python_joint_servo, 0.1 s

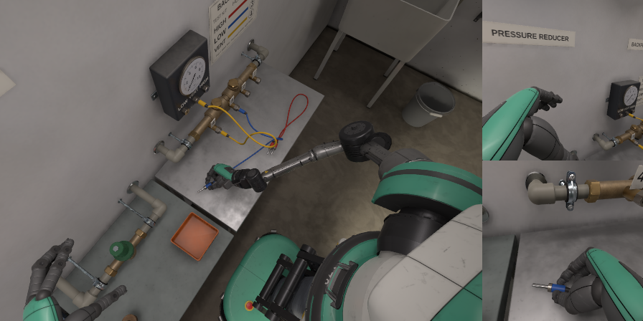R joints 35 43 -77 90 -7 -39 130, 497 -127 15, 28 51 -81, 87 -49 -1, 1, tips 15 35 125, 16 59 126, 7 45 64, -10 43 57, -22 42 52. L joints 15 54 13 121 89 -59 26, 458 224 488, 21 -73 -65, -91 9 -40, 96, tips 15 12 123, 21 -106 124, 4 -106 125, -13 -107 122, -28 -104 102. Torso joints 407. Base. Camera 273 119 990, 17 -37 -91, -83 -55 7
right.servo_j([0.609, 0.751, -1.347, 1.569, -0.122, -0.680, 2.267])
right.gripper.move(0.001)
right.move_thumb(0.015, 0.035, 0.125)
right.move_index(0.016, 0.059, 0.126)
right.move_middle(0.007, 0.045, 0.064)
right.move_ring(-0.010, 0.043, 0.057)
right.move_little(-0.022, 0.042, 0.052)
left.servo_j([0.255, 0.938, 0.234, 2.112, 1.558, -1.037, 0.455])
left.gripper.move(0.096)
left.move_thumb(0.015, 0.012, 0.123)
left.move_index(0.021, -0.106, 0.124)
left.move_middle(0.004, -0.106, 0.125)
left.move_ring(-0.013, -0.107, 0.122)
left.move_little(-0.028, -0.104, 0.102)
torso.move(0.407)
base.move(0.000, 0.000, 0.000)

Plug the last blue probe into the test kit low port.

right.servo_j([0.688, 0.714, -1.408, 1.503, -0.014, -0.558, 2.126])
right.gripper.move(0.000)
right.move_thumb(0.017, 0.044, 0.122)
right.move_index(0.017, 0.048, 0.123)
right.move_middle(0.007, 0.044, 0.064)
right.move_ring(-0.010, 0.042, 0.057)
left.servo_j([0.256, 0.937, 0.233, 2.111, 1.558, -1.037, 0.453])
